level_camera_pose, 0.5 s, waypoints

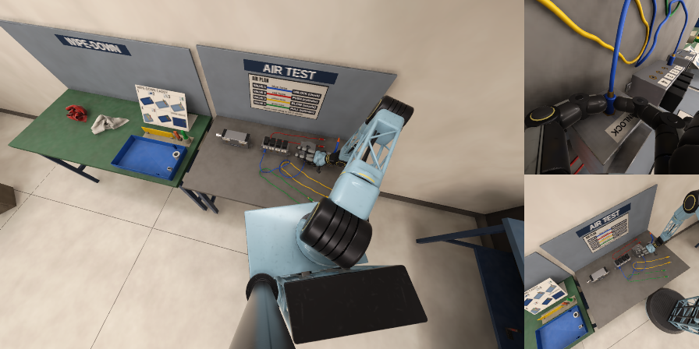R 310 1138 692, -66 66 35, -66 -74 13, 7, tips 0 -19 157, 30 126 155, 0 12 159, -30 124 158. Camera 1183, 0 89 45, 100 0 0
R577785423434566535434426513007t500500500i500500500m500500500r500500500

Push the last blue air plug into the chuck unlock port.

R577784423434566536433427512011t500498500m500503500
